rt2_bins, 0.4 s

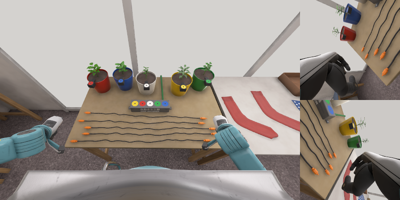R 311 -348 176, -3 -53 -85, 100 -6 0, 10, tips 18 29 106, 18 65 108, 6 44 74. L 309 460 176, 1 53 -85, -100 1 0, 10, tips 17 -29 106, 18 -65 107, 6 -44 74. Base. Head 0 54. Camera 104 0 708, 59 0 -81, 0 -100 0

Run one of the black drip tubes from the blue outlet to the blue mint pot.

0 128 128 111 128 130 128 227 128 128 128 128 128 128 128 128 128 128 128 111 128 128 128 227 128 128 128 128 128 128 128 128 128 128 128 128 128 128
